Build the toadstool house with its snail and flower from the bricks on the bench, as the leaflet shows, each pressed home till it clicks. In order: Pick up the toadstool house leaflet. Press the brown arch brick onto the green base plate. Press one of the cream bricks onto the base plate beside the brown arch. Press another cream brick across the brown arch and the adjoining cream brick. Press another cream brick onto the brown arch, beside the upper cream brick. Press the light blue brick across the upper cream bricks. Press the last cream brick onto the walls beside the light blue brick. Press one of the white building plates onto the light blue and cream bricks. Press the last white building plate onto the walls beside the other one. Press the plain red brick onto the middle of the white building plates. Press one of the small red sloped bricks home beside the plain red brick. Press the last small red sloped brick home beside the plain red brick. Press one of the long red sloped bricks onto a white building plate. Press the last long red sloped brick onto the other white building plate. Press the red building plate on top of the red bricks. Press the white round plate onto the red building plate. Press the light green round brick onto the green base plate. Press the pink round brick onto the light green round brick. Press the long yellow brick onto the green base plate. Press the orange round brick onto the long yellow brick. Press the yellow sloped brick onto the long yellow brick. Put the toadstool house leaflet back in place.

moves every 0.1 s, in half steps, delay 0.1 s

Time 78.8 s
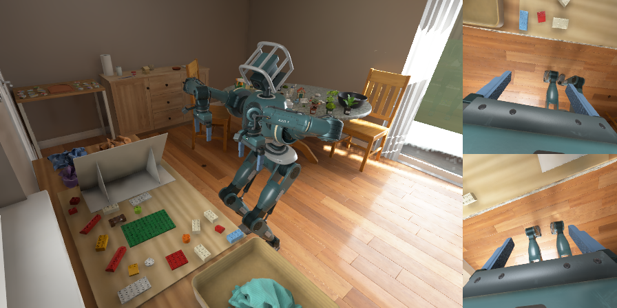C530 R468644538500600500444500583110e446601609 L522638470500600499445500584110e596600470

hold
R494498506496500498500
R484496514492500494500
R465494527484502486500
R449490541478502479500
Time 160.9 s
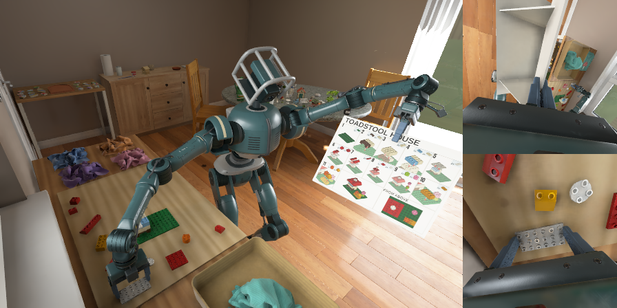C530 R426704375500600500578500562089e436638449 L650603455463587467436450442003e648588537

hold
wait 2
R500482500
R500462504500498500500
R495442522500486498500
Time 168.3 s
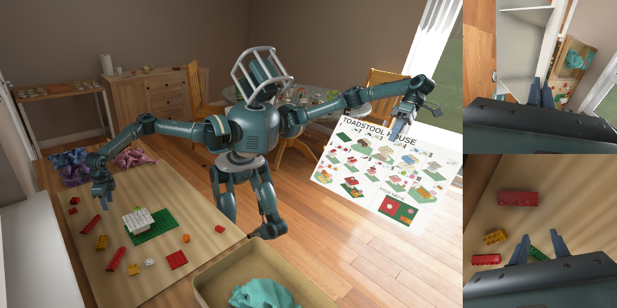C530 R375687454500600500493500600041e405623522 L647603459463587467436450442003e646588540

B444487499
B440486499
B441487499
B445488499
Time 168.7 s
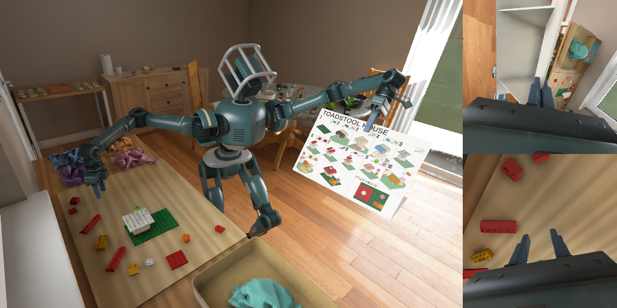C530 R359687474500600500494500600041e390623540 L631603478463587467435450442003e631588557

B453490499
B464492499
B478495499
hold
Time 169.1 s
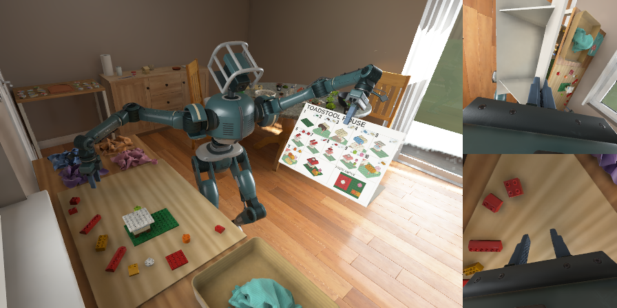C530 R347687489500600500494500600041e377623557 L619602492463587467435450443003e618588573

hold
hold
hold
hold
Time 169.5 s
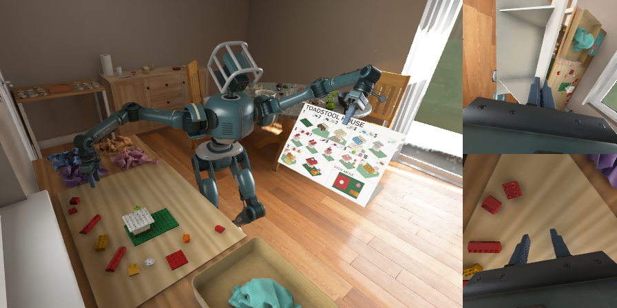C530 R347687490500600500494500600041e376623559 L619603492463587467435450443003e617588574

hold
hold
R486502494
R468504485
R447510473
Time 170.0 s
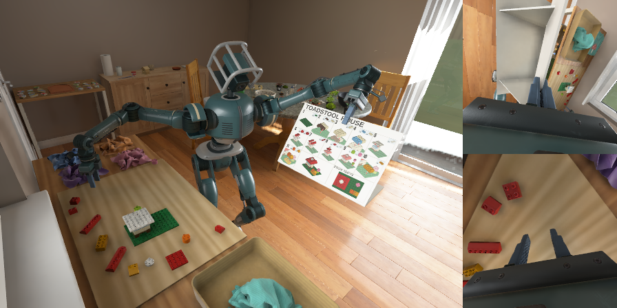C530 R345687489500600500494500600041e376623558 L619603493463587467435450443003e617588574

R429512464
R423518462
R427522464
R447524473
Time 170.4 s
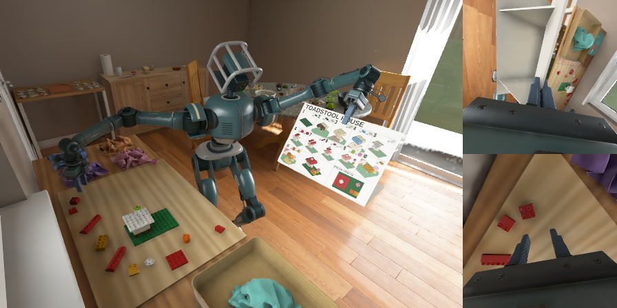C530 R332690483500600500494500600041e375625544 L619603492463587467435450443003e617588574

R468524483
R484518494
R494512498
R498508500
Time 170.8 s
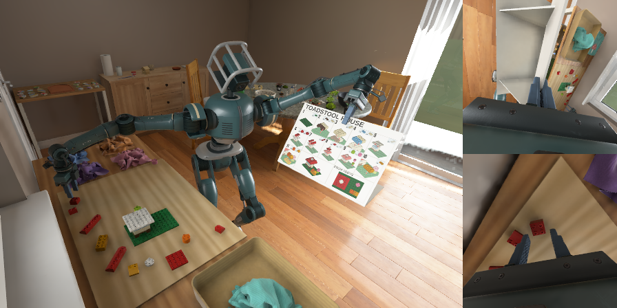C530 R324694479500600500494500600041e376628532 L619603492463587467435450443003e617588574

hold
R500502500
hold
hold
hold
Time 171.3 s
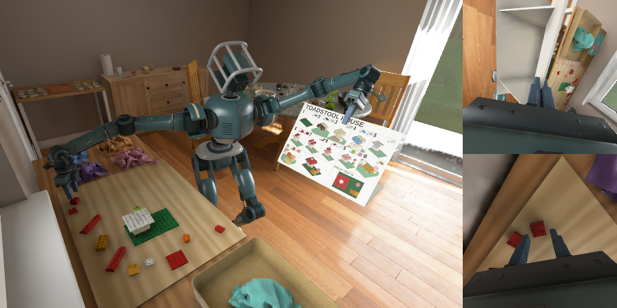C530 R324695479500600500494500600041e376629532 L619603492463587467435450443003e617588574

R500512496
R498522494
R498524494
R498520498500500500492
